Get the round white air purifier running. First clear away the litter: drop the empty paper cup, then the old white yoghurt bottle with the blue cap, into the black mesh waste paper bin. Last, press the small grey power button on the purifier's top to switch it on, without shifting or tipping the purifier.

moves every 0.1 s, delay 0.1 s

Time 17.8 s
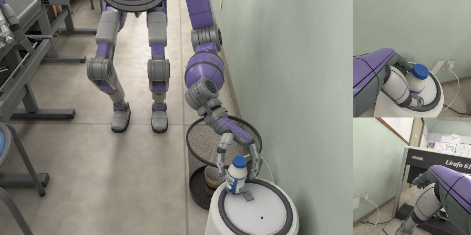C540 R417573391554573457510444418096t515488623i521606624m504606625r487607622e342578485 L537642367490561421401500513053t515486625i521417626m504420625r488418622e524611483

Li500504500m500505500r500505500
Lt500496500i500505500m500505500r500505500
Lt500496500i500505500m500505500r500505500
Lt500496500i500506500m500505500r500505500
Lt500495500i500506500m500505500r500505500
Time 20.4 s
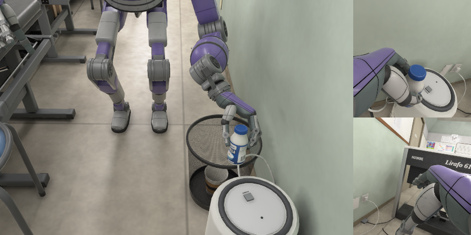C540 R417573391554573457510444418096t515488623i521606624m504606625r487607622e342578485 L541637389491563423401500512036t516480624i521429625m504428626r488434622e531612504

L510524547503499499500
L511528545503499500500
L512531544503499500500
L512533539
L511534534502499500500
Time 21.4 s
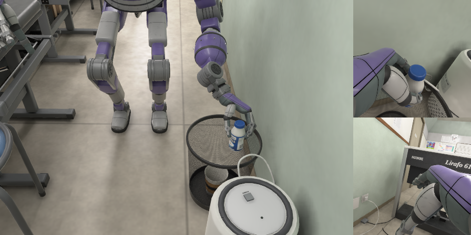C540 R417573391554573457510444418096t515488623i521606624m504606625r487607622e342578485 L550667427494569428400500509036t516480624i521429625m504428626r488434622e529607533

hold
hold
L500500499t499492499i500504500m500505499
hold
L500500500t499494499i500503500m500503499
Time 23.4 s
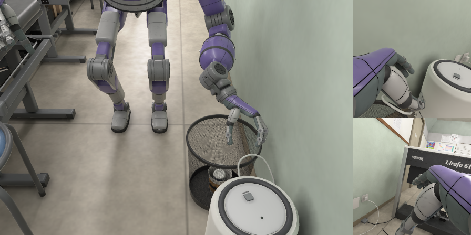C540 R417573391554573457510444418096t515488623i521606624m504606625r487607622e342578485 L548650400494571430406519527062t516492625i521415626m504415625r488414622e538608516

L496488449501512488500
L496489452500511489500
L497488456500510489500
L497486462500509490500
L498486469501507492500
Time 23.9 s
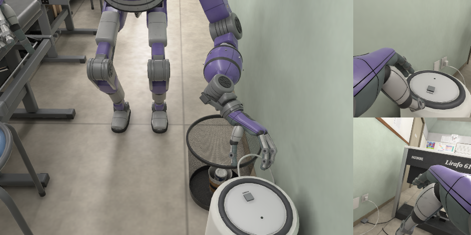C540 R417573391553573457510444418096t515488623i521606624m504606625r487607622e342578485 L547644375496573432419538544063t516492625i521415626m504415625r488414622e541607494

L497490476500504496500
L498494480500502498500
L499498489
hold
L499500500
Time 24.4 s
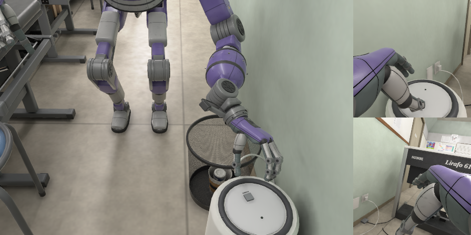C540 R417573391554573457510444418096t515488623i521606624m504606625r487607622e342578485 L546640365497573432424542549063t516492625i521415626m504415625r488414622e541604483

hold
Lt500499500
Lt516492501i501491499m500496501r500499500
Lt543469493i502471493m500481501r499489500
Lt554445477i504452480m500457495r498472496
Lt538428460i505454475m501447485r496453484
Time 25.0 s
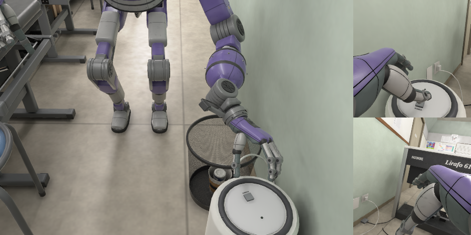C540 R417573391554573457510444418096t515488623i521606624m504606625r487607622e342578485 L546640365497573432423542549062t544477624i522396623m503403627r487408622e541604483

Lt501430455i504473481m501458482r496456479
Lt486454468i502490491m501478486r497473484
Lt483477484i500497496m500490491r499490491
Lt493497499i497508508m500502501r499496496
Lt496514510i491537524m499543518r500520513
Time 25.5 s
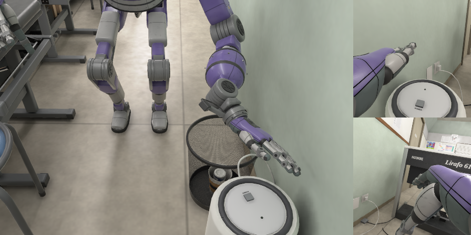C540 R417573391554573457510444418096t515488623i521606624m504606625r487607622e342578485 L546640365497573432423542549026t558398575i526360601m504352607r483359601e541604483

Lt490529514i491570528m500589503r504572515
Lt478541509i494578516m502595466r507598482
Lt470544497i499558502m503561454r507577454
Lt474533493r504533451
Lt484519494
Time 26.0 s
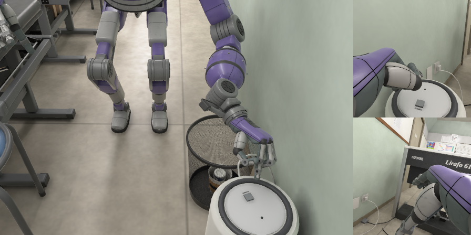C540 R417573391554573457510444418096t515488623i521606624m504606625r487607622e342578485 L546640365497573432423542549000t533443586i517445627m506455584r490459581e541604483

Lt494505496i500503499m500501494r500500492
L500502499t498502498i500503499m500500495r500500497
L500511495t499501499
L500520492
L500524492
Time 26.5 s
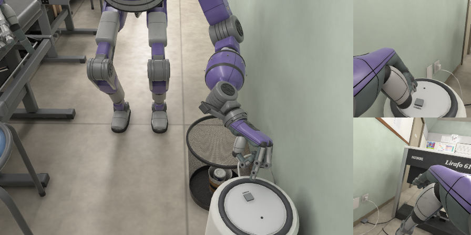C540 R417573392554573457510444418096t515488623i521606624m504606625r487607622e342578485 L546643364497573432424542549000t522456580i517452625m506457575r490460566e540605482

L500523494
L499521497
L499518499
L499514500
L500510500
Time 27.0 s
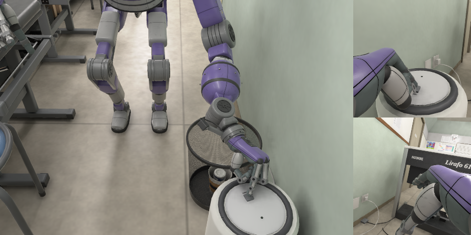C540 R417573391554573457510444418096t515488623i521606624m504606625r487607622e342578485 L546654362497573432424542549000t521456580i517452625m506457575r490460566e533606478

L500507500i500501500
hold
hold
L500491502
L500476504
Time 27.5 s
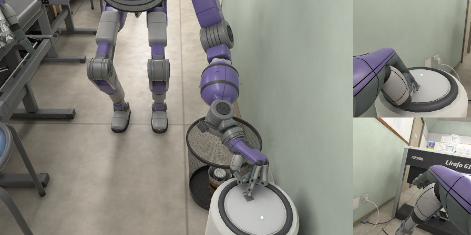C540 R417573392554573457510444418096t515488623i521606624m504606625r487607622e342578485 L546655362497573432424542549000t521456580i517452625m506457575r490460566e532607477

L499463509
L496459514
L494465519
L494471520
L495477519
